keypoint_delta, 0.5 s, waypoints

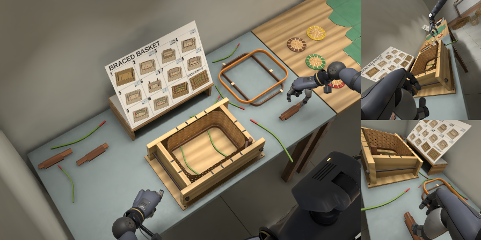R 494 1517 1009, -8 97 -22, -94 -1 33, 23, tips 15 21 124, 15 73 125, 6 43 74, -10 40 66, -22 39 60. L -85 1448 522, 14 95 27, -46 31 -83, 9, tips 18 -30 107, 18 -64 108, 6 -43 74, -10 -40 66, -22 -39 59. Base. Camera 2410, 0 86 52, 100 0 0

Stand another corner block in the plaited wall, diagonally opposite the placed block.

R598555566421484474456485507t500499500i500500500m500500500l501500499 Lt500500500i499500500m500500500r500500500l500500500 B500500500
